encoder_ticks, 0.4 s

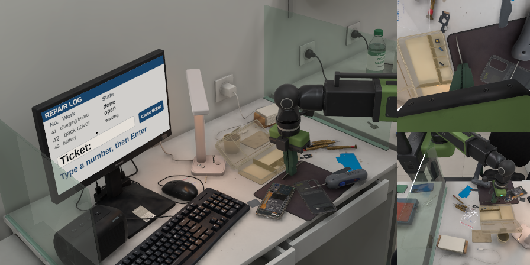R joints 49 107 -6 -93 -58, 430 -480 18, -12 -2 -99, -14 99 0, 2. Torso joints 532. Camera 1571 524 1010, -54 -68 -49, -76 65 -5
2608,107,1983,984,1393,2,532

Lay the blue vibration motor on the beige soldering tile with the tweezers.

2608,107,1982,984,1393,4,557
